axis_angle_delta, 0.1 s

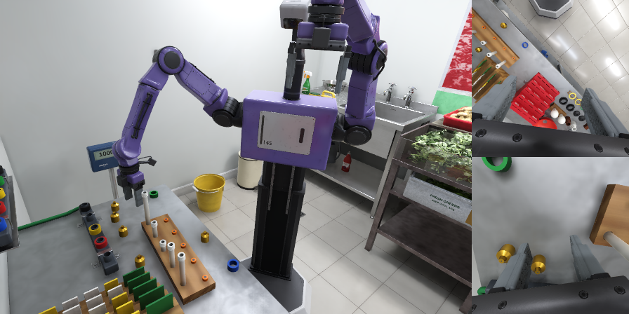R 369 -507 78, 0 0 -100, 34 94 0, 56. L 459 74 581, 0 0 -100, 0 100 0, 94. Base. Camera 1106 76 704, -87 -23 -44, -28 96 4

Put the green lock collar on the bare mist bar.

right position: -6.5 -0.2 -1.2; rotation: 0.14 0.98 -0.12 0.4
left position: 0.0 0.0 0.0
base: 0.0 0.0 0.0
